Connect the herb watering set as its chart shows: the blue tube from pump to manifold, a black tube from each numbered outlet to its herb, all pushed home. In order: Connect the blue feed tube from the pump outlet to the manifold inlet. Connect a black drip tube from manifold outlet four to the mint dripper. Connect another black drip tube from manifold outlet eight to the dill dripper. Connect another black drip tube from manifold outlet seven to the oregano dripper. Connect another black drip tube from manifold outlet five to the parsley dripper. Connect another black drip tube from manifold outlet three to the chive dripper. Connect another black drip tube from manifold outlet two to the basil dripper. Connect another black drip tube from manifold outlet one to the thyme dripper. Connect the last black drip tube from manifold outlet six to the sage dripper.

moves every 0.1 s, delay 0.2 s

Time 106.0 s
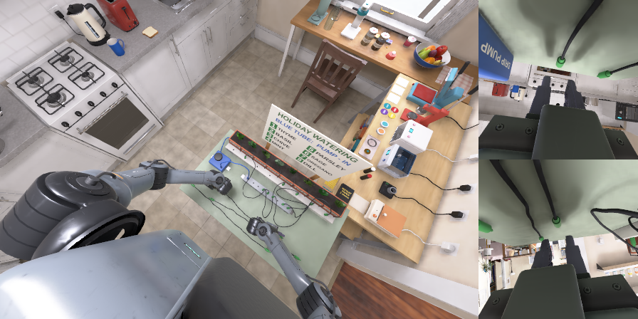C571 R555743219572562468541500591025e556646186 L441742308434561544445500417025e418644283

hold
hold
hold
hold
R501506501 L502505500
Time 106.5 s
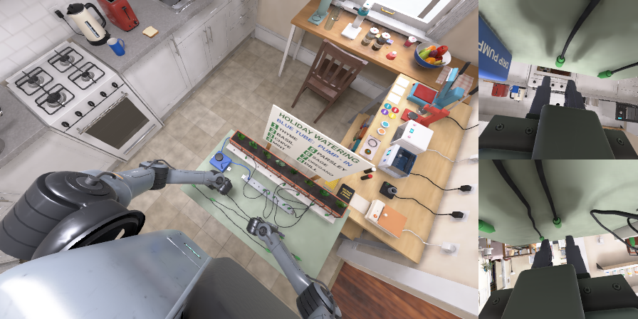C572 R558742217572561468541500591025e557646184 L443742306434561544445500417025e420644282

R501511503 L503511501500501500500
R501513503 L504515500
R501514502 L504515500
R501512500500499500500 L503512498
R500509500 L502509499
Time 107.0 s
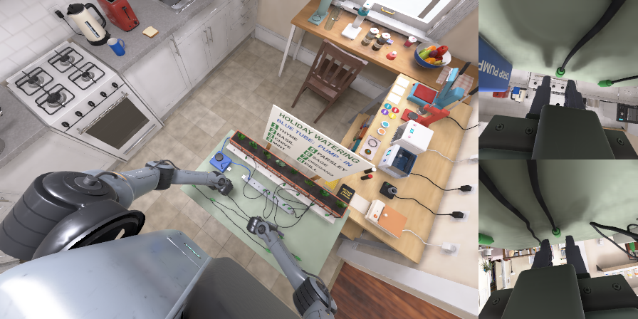C572 R558749218572561468541500591025e554647189 L445749306434561544444500417025e426645282

R499505500
hold
L500501500
hold
R501501500500500501475 L500501500499500499475
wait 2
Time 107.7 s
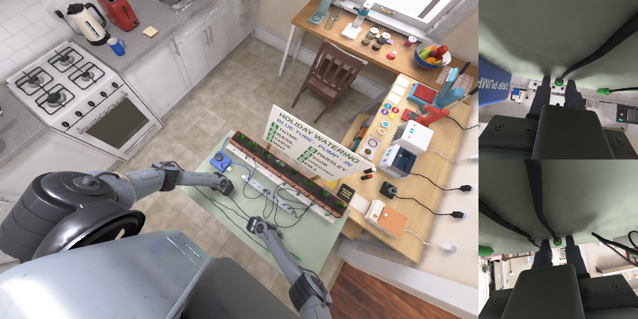C572 R558750218572561468540500592025e553647191 L445750306434561544444500417025e429645282

hold
R500501498500500500500
hold
hold
L499501499500500500500
